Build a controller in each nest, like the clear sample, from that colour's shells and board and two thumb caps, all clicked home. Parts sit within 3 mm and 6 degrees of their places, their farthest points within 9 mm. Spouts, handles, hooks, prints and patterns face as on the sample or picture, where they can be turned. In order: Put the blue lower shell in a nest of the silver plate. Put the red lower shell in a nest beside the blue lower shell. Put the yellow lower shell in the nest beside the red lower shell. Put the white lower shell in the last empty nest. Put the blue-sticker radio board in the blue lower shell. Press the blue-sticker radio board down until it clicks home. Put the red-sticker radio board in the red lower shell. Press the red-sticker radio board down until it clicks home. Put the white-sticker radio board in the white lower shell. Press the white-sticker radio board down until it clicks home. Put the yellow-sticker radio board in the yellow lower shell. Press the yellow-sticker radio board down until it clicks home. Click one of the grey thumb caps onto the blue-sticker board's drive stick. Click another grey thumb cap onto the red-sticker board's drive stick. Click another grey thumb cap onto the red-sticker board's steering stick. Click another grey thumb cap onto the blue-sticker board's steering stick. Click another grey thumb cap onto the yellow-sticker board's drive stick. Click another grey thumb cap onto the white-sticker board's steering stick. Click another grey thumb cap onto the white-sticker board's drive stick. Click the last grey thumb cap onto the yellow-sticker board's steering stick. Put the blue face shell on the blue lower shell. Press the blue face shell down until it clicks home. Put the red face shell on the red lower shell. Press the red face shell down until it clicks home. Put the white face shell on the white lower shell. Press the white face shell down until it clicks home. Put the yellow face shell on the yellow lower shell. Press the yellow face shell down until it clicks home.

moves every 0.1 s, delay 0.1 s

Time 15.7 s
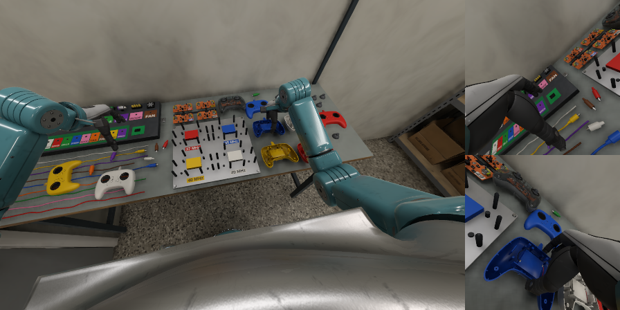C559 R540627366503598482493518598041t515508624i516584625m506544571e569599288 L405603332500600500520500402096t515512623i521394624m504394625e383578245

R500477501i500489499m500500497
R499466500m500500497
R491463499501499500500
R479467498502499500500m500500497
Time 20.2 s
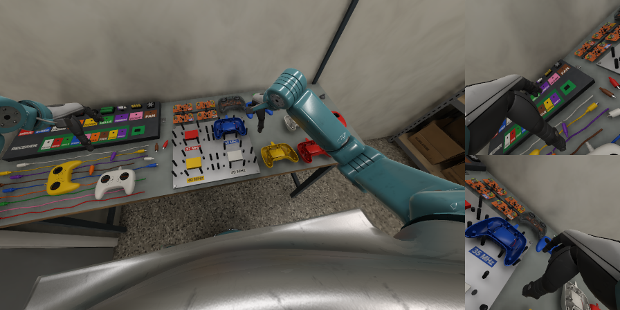C559 R525609354499600495482505598055t515499624i515594625m506544574e585589295 L390598329500600501520501402096t515512623i521394624m504394625e377572238

R549501486496499499500
R549500486496499498500
R549500486497499498500
R549500486497499498500
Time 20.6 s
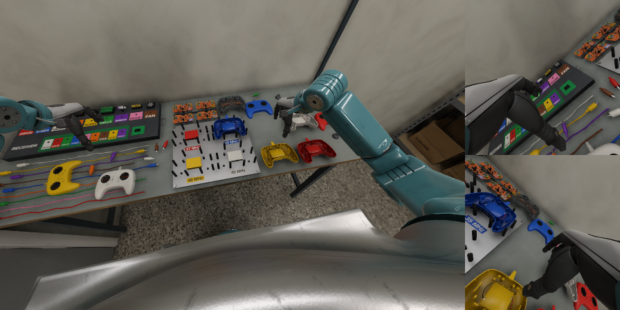C559 R548609347501599489481511598055t515499624i515594625m506544574e607584283 L390598329500600501520501402096t515512623i521394624m504394625e377572238

R549501486496500498500
R549501486496500499500
R547503486497499499500
R542508488498499499500
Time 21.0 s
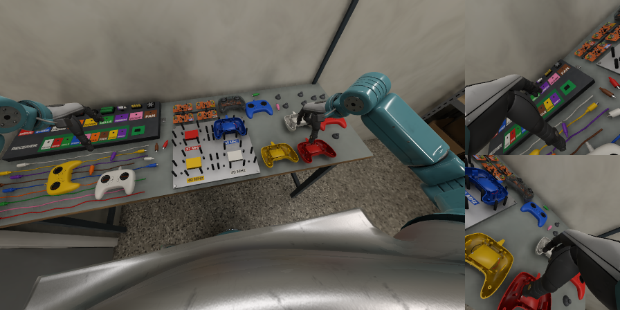C559 R570610341503599485480516597055t515499624i515594625m506544574e622573270 L390598329500600501520501402096t515512623i521394624m504394625e377572238

R534513490498500499500
R520517494499500499500
R509517498
R502511500
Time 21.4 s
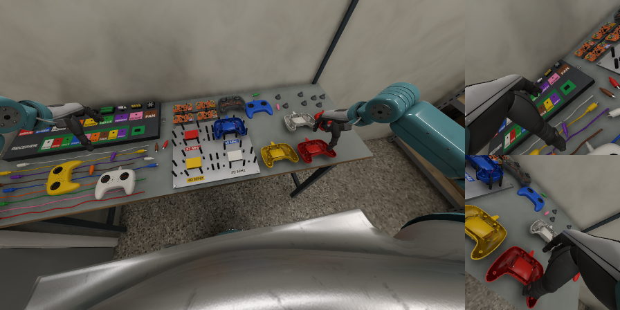C559 R581614338504598483480518596055t515499624i515594625m506544574e626570264 L390598329500600501520501402096t515512623i521394624m504394625e377572238

hold
hold
hold
R500506500
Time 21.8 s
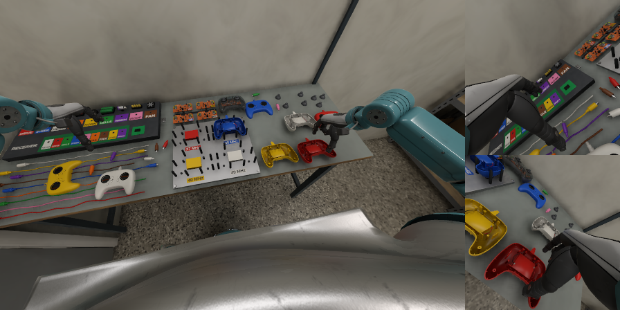C559 R582617338504598483480518596055t515499624i515594625m506544574e626571263 L390598329500600501520501402096t515512623i521394624m504394625e377572238

R500512500
R500518500
R500520501
R501518501500501499500
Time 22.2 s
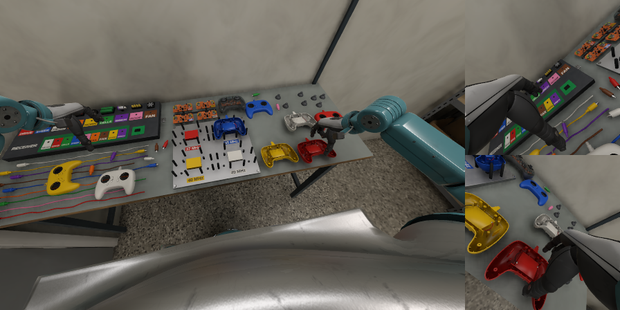C559 R582624338504598483480518596055t515499624i515594625m506544574e624574262 L390598329500600501520501402096t515512623i521394624m504394625e377572238

R500512500
R500506500500500500500
hold
hold
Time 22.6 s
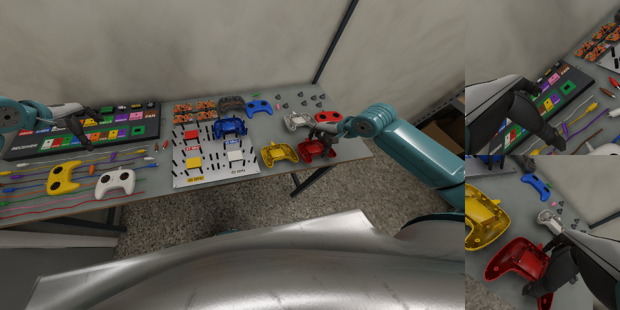C559 R582627338505598483480518596055t515499624i515594625m506544574e623575262 L390598329500600501520501402096t515512623i521394624m504394625e377572238

hold
Rt500506500i500494500
hold
Rt500506500i500495500
Rt500505500i500494500
Rt500505500i500494500
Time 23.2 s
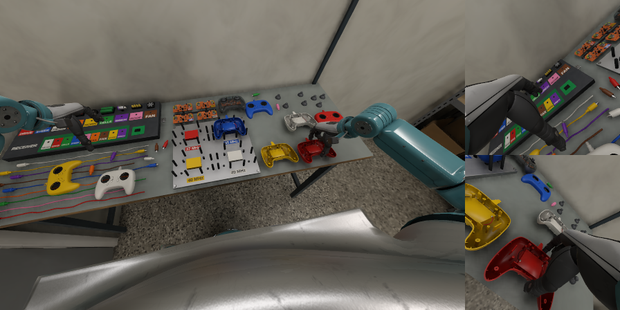C559 R582627338505598483480518596046t515505624i515589625m506544574e623575262 L390598329500600501520501402096t515512623i521394624m504394625e377572238

Rt500505500i500495500
Rt500502500i500498500
Rt500506500i501494500m500500499
Rt500510500i501490500m500500497
Rt500511500i501489500
R500496500t500512500i500488500m500500497
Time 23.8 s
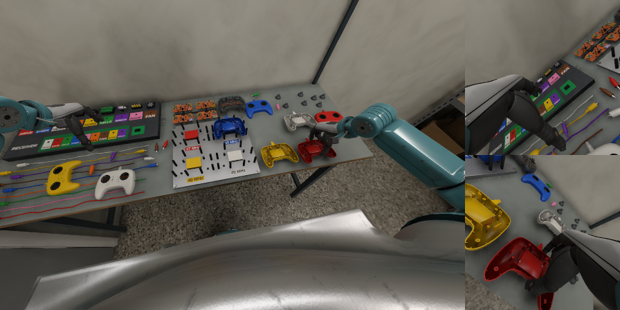C559 R582627338505598483480518596042t515507624i515585625m506544573e623575262 L390598329500600501520501402096t515512623i521394624m504394625e377572238

R500489500m500500497
R500478500m500500497
R500467500m500500497
R492464501
